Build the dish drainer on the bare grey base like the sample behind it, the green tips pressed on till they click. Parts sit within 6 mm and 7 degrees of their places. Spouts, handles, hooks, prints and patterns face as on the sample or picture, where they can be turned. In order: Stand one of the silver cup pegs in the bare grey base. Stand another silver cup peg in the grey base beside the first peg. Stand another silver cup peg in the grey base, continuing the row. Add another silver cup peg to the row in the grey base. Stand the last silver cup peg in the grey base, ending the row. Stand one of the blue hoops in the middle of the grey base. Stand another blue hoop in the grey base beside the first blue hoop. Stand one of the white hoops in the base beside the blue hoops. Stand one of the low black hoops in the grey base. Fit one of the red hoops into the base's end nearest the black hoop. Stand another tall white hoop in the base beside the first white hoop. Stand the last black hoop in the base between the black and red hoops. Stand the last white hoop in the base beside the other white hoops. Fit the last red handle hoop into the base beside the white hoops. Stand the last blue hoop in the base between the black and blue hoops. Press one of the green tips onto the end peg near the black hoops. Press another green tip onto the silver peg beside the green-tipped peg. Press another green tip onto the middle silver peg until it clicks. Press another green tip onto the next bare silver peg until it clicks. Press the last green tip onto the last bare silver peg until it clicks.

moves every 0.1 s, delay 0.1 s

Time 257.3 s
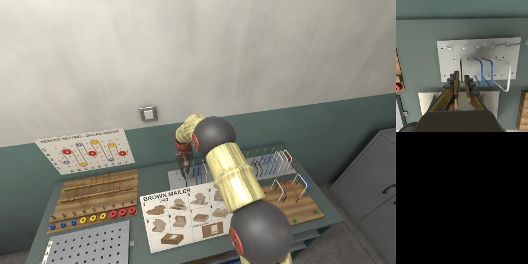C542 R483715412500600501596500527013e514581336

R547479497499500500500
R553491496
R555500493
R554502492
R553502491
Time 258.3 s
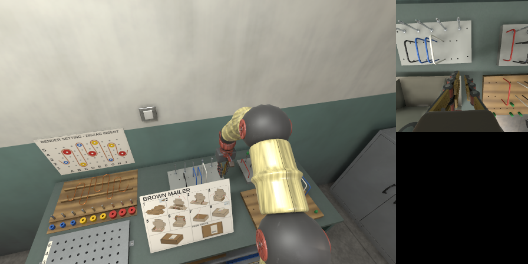C542 R537711406500600500596500527013e540568331

R552503485
R552503484
R551502484
R550502483
R550503482
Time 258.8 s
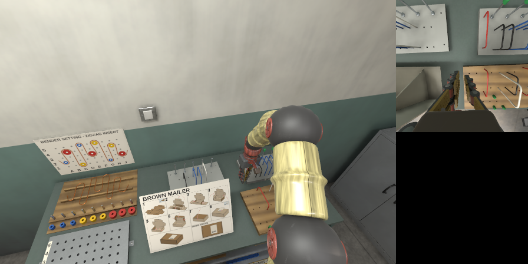C542 R565713398500600500596501527013e555567328

R549505481
R546512481
R541519482
R528526487
R515528493
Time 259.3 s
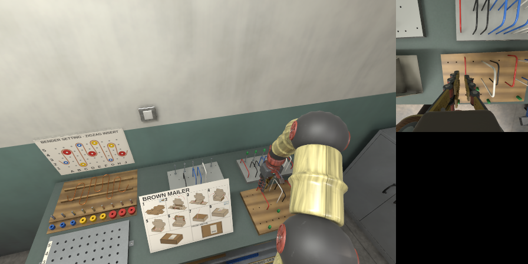C542 R590720390499600500596501527013e568569327

R504524496
R500515498
R499506499
hold
hold
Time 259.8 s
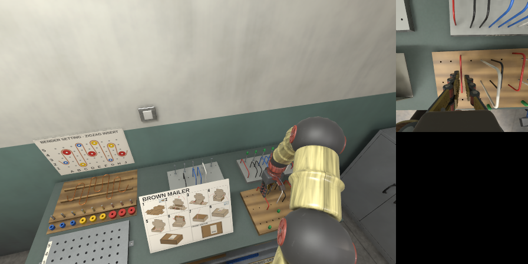C542 R592730389500600499596500527013e572576331

hold
hold
R498499499
R497499499
hold
R499498498
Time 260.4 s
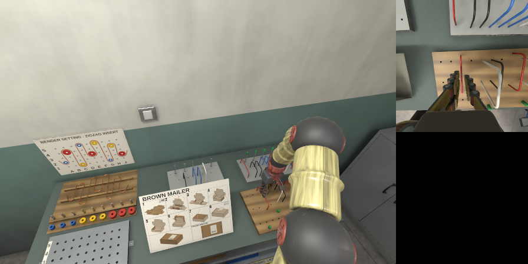C542 R592730389500600500596500527013e572576331

hold
hold
R499506498
R499514498
R499515498
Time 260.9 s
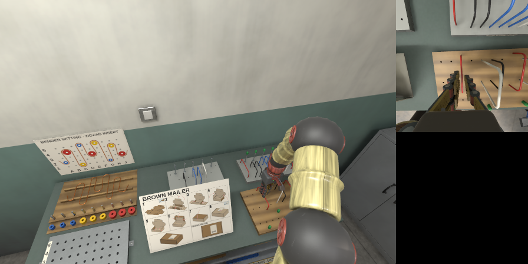C542 R592731389500600500596500527013e572577332

R500510499
hold
R499500498
hold
hold
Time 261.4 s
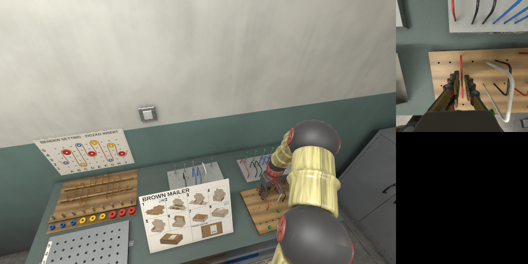C542 R592737388500600500596500527013e573581333

R500498499500500500487
hold
hold
hold
hold
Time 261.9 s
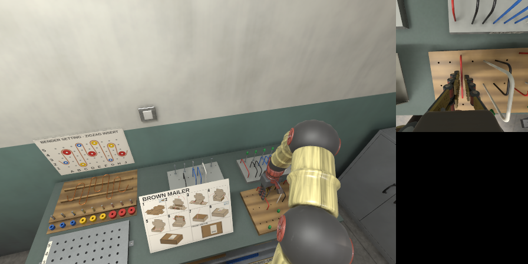C542 R592737389500600499596500527011e573581334

hold
R499498499
hold
hold
hold
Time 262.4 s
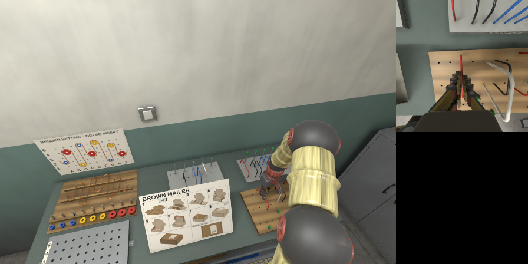C542 R592737389500600499596500527003e573581334

hold
hold
R499488499
R499475499
R499460499
R498450499
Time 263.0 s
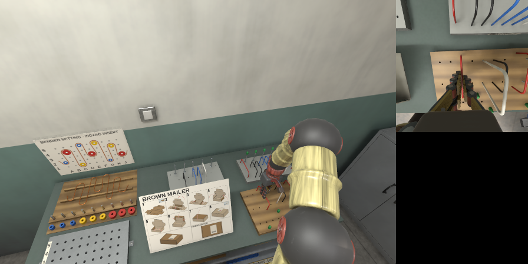C542 R592732388500600499596500527003e572578331

R495445502
R488447506
R473458513
R460470520
R452482522
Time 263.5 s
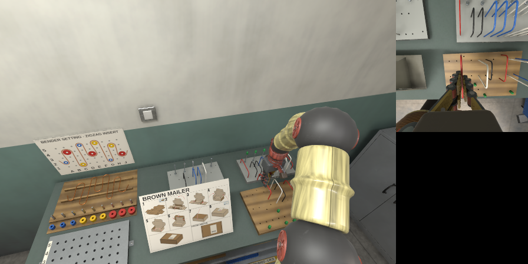C542 R586707392501600500596499527003e565563322

R449488523
R448491520
R448491518
R447491518
R446492517
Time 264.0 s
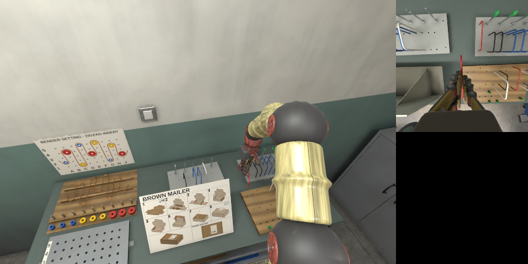C542 R560700403501600499596499527003e552562325

R446493515
R446493514
R446492512
R446491511
R445492509
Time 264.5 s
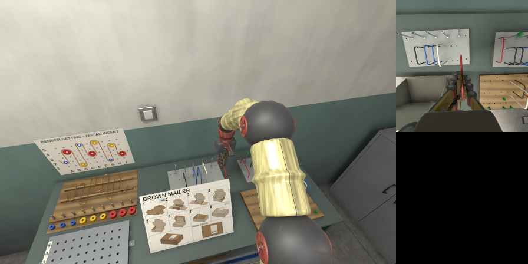C542 R530697411501600499596499527003e539564328

R445492509
R446492507
R446493505
R446493504
R445492503
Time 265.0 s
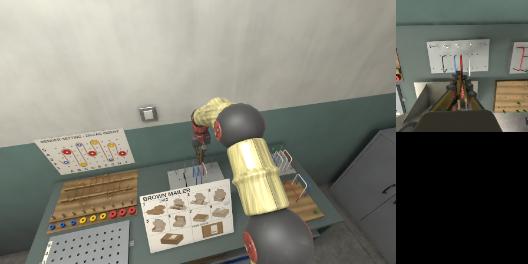C542 R501693415501600499596499527003e525568330

R445493501
R446494500
R448501498
R452511497
R466529498
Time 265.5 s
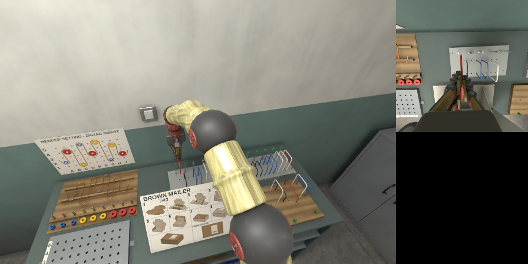C542 R471692416501600499596499527003e510573332

R483545498
R496553498
R502553499
R503547499
R503539498
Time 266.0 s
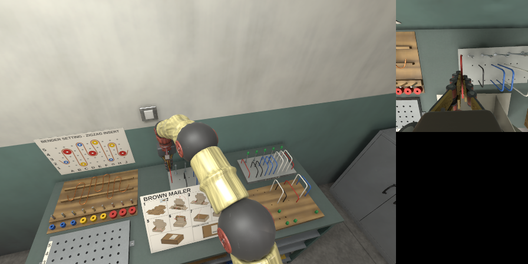C542 R460715415501600499596500527003e503588338

R503527498
R503518498
R502507499
hold
hold
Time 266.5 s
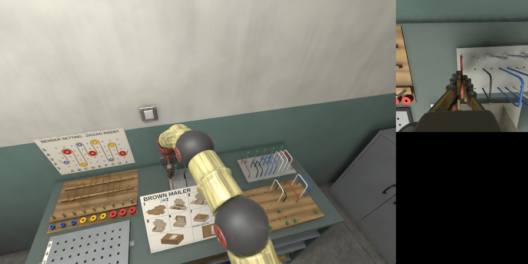C542 R461729415500600500596500527003e501597341

hold
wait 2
R502498499
R503498499
R503498499
Re498503505
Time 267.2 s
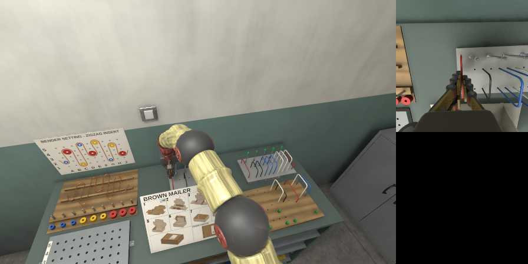C542 R461729415500600500596500527003e501596341

hold
hold
R502499496
R503500494
R503501494
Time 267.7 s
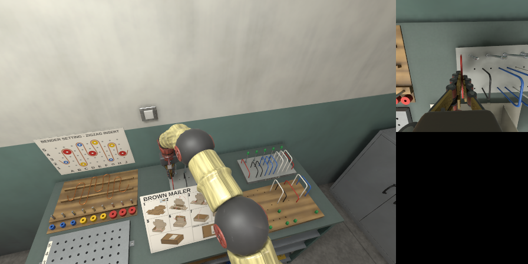C542 R461730414500600500596500527003e501596341

R502501496
R501502498
R501503499
R501505499
R502505499
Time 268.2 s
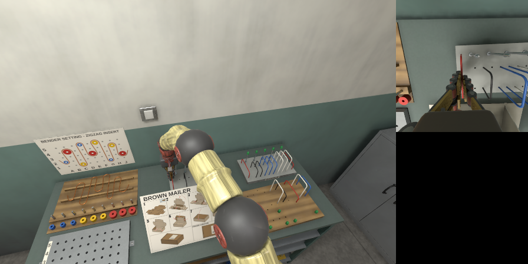C542 R462732413500600500596500527003e501596341

R502503498
hold
hold
R502505498
R502509497
R503512497
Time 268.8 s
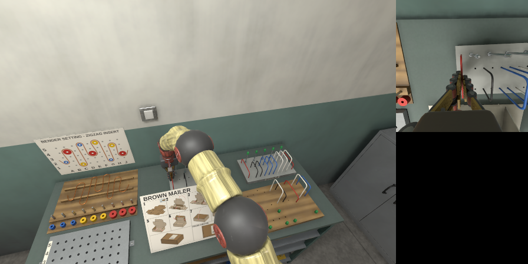C542 R461733414500600500596500527003e500597342

R503513496
R503514496
R503514496
R502511496
hold
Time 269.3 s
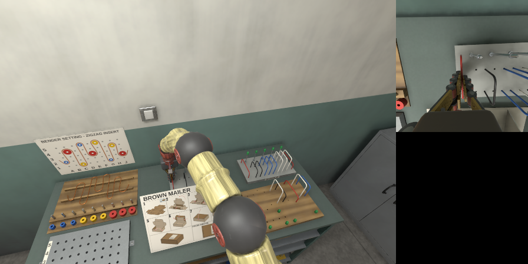C542 R461737414500600500596500527003e500600343

hold
R502502497500500500510
R502497498500500500507
hold
R502496498
